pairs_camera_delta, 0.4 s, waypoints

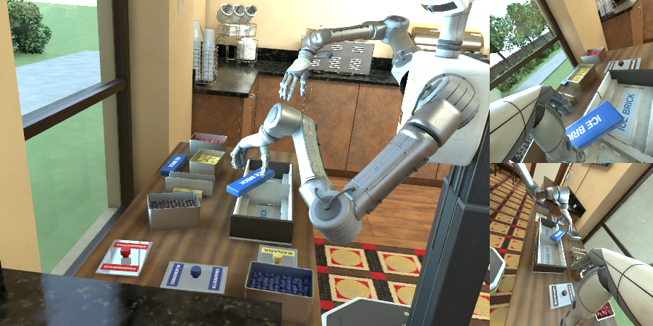R 208 -274 1710, -7 93 36, -64 24 -73, 104, tips 9 -10 133, 25 112 135, 7 113 135, -11 113 131. L 27 17 1361, -4 89 45, 77 32 -55, 73, tips 11 -6 134, 25 -96 135, 7 -95 135, -11 -96 131. Base. Camera 660, 7 -93 -37

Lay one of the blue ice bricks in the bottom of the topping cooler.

R: position x=+0 y=+0 z=+0 thumb thumb_x=+0 thumb_y=+0 thumb_z=+0 index index_x=+0 index_y=+0 index_z=+0 middle middle_x=+0 middle_y=+0 middle_z=+0 ring ring_x=+0 ring_y=+0 ring_z=+0 | L: position x=-2 y=+27 z=+19 rotation rx=-0.1 ry=+0.5 rz=+0.2 grip=-16 thumb thumb_x=+2 thumb_y=-9 thumb_z=+0 index index_x=+0 index_y=+9 index_z=+0 middle middle_x=+0 middle_y=+8 middle_z=+0 ring ring_x=+0 ring_y=+8 ring_z=+0
